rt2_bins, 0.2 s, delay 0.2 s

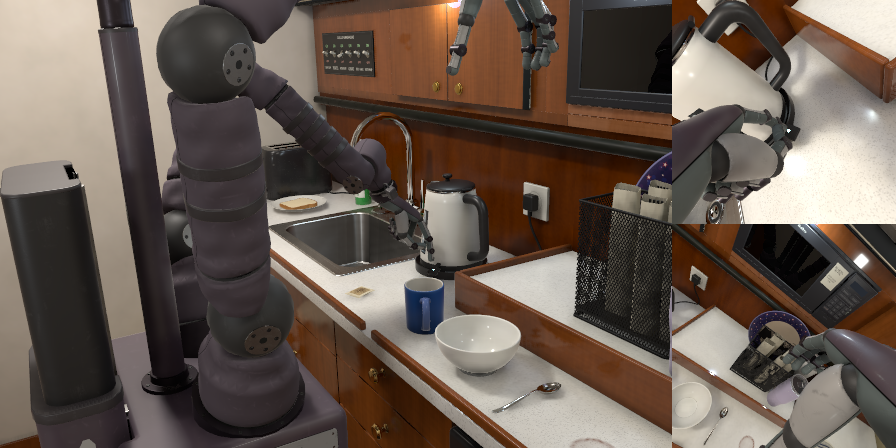R 435 -226 469, 0 0 -100, 100 0 0, 114, tips 15 -24 137, 21 109 141, 4 109 141, -13 110 136, -28 111 118. L 569 275 10, -17 0 -99, -99 0 17, 0, tips 34 -89 106, 29 -119 140, 5 -31 67, -9 -30 61, -22 -30 56. Camera -158 -970 526, 40 87 -29, 90 -43 -6

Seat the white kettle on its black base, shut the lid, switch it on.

0 128 128 128 128 128 128 0 128 128 128 128 128 128 128 128 128 128 128 128 128 128 128 113 128 155 128 128 128 255 128 128 128 128 128 128 128 128 128 128 128 128 128 128 128
